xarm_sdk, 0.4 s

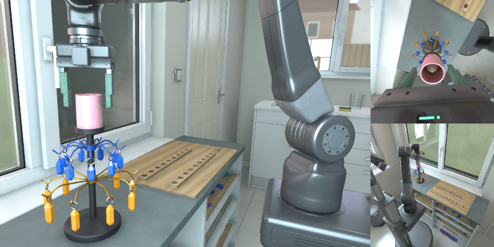R 556 254 310, 0 0 -100, -91 -41 0, 80. Base. Camera 153 710 381, 34 -92 -19, -93 -36 3
arm.set_servo_cartesian([556.5, 253.5, 310.0, 179.9, 0.0, -65.7])
arm.set_gripper_position(617)
base.move(0.0, 0.0, 0.0)

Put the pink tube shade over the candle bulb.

arm.set_servo_cartesian([552.8, 251.3, 351.2, 179.9, 0.0, -65.7])
base.move(0.0, 0.1, 0.0)
